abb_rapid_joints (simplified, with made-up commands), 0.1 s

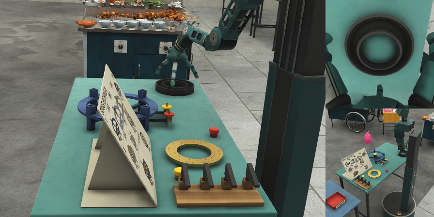R joints 83 29 63 21 -57 147, 172 -514 50, 0 0 -100, -56 83 0, 148, tips 0 -108 135, 94 54 138, -95 55 137. Torso joints 776. Base. Camera 848 1333 614, -30 -89 -34, -95 30 5
MoveAbsJ [83.4,28.9,62.7,20.7,-56.7,146.7], v10, fine, tool0;
g_MoveTo 147.8;
Set_thumb [0.0,-107.9,135.4];
Set_index [94.1,54.3,137.5];
Set_middle [-94.6,54.6,137.2];
Set_torso [775.8];
Set_base [0.0,0.0,0.0];

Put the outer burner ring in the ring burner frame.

MoveAbsJ [83.3,29.3,58.2,21.7,-52.7,145.2], v200, fine, tool0;
Set_index [94.2,54.7,137.2];
Set_middle [-94.9,54.7,137.0];
Set_base [-0.2,0.0,0.0];
